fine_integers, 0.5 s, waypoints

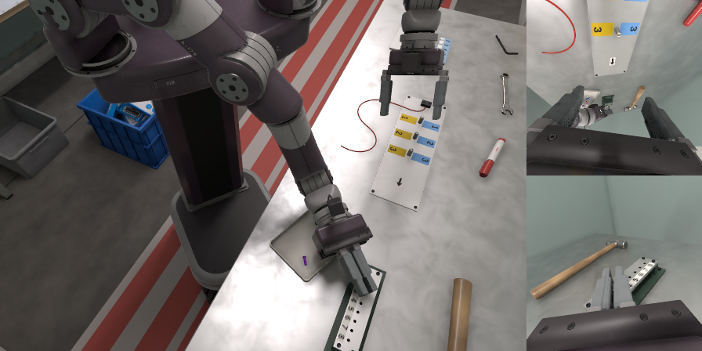R 568 84 63, 98 -9 -16, -9 -100 -1, 7. L 318 348 153, 56 -29 -78, 77 54 35, 94. Camera 674 -161 691, -52 25 -82, 44 90 -1
56762,8362,6321,23482,-1137,20032,728,31773,34771,15264,12548,21174,498,9400

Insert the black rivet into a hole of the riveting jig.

56706,8402,6124,23521,-1133,20010,0,31832,34779,15240,12552,21182,491,9400
